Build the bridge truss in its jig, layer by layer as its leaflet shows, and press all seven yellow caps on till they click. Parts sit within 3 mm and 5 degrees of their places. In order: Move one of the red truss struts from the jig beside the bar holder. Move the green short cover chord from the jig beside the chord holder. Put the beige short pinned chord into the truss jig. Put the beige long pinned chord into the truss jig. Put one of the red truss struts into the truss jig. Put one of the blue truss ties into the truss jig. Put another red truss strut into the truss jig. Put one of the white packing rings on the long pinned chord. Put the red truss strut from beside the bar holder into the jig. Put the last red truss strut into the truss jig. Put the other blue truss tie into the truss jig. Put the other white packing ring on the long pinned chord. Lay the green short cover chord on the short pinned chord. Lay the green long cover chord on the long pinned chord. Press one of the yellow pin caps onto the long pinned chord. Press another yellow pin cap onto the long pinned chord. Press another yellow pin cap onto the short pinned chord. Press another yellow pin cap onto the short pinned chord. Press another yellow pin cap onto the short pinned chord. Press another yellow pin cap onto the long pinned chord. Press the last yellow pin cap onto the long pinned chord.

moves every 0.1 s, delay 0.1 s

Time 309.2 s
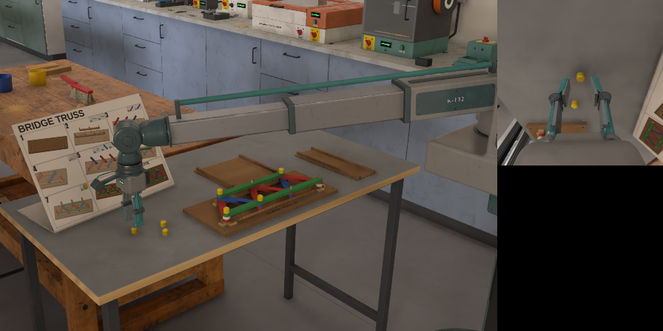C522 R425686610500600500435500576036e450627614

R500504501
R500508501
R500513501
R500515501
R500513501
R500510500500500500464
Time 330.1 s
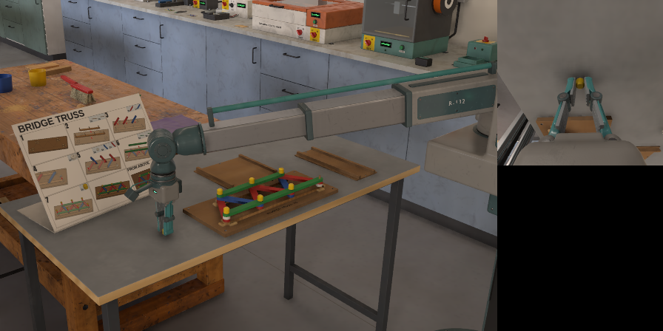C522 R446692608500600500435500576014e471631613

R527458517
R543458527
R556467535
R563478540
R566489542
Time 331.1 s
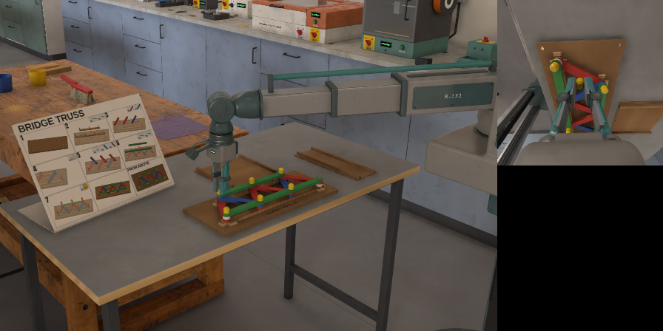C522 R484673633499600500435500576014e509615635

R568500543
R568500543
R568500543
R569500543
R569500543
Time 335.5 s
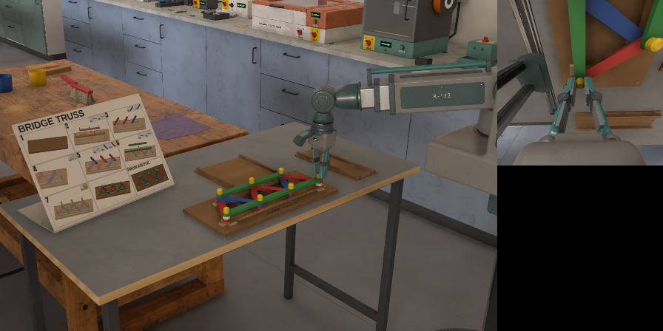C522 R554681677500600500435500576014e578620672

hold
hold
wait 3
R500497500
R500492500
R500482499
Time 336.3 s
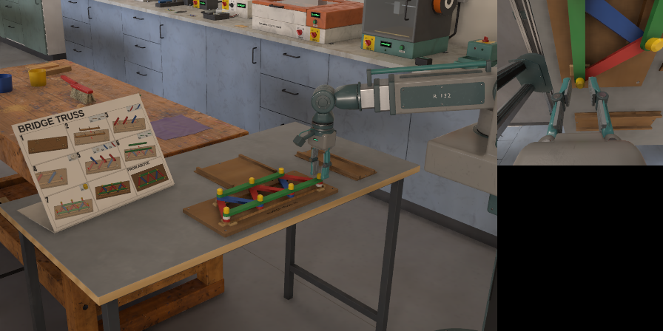C522 R554681677500600500435500576030e578621672

R500473499500500500540
R500465500500500500540
R500460500500500500540
R500458500500500500540
R500458500500500500540
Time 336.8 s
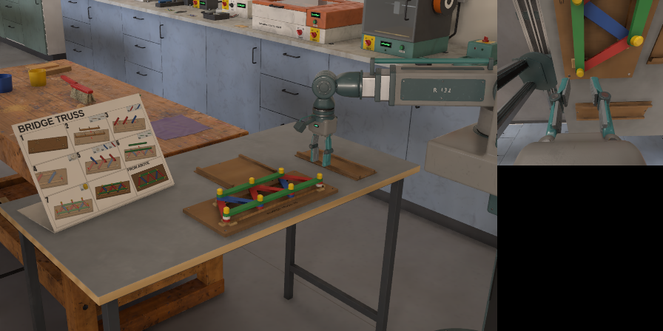C522 R554669677500600501435500576040e578612672

R500462500500500500540
R501468500500500500536
R500476500
R500485500
R500492500
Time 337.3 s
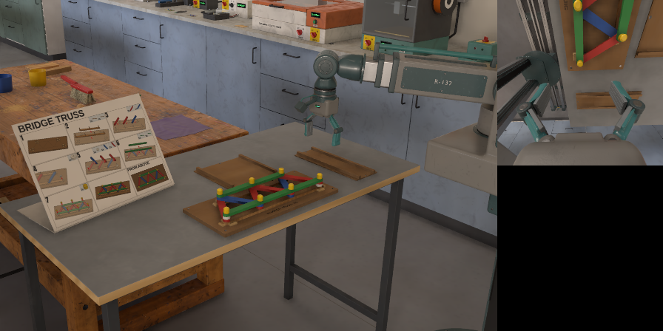C522 R554655677500600501435499576095e578600672

hold
hold
hold
hold
hold
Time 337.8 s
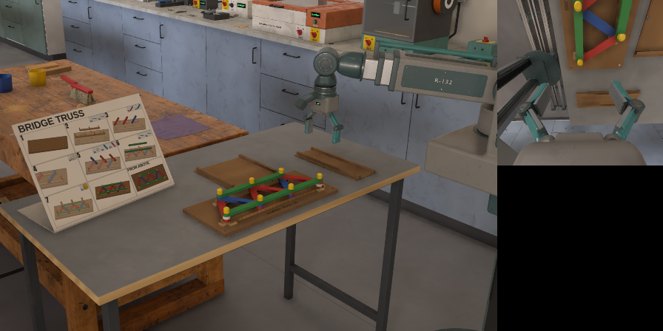C522 R554654677500600501435500576095e578599672

hold
hold
hold
hold
hold
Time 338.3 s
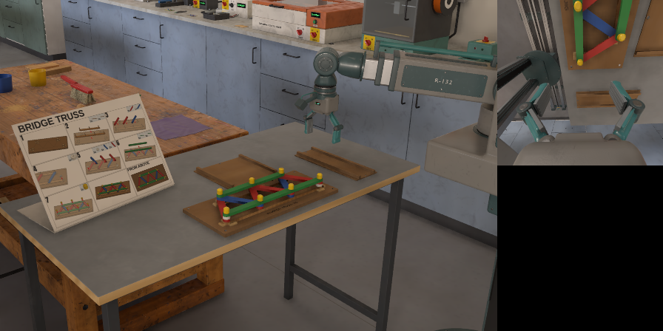C522 R554654677500600501435500576095e578599672

done
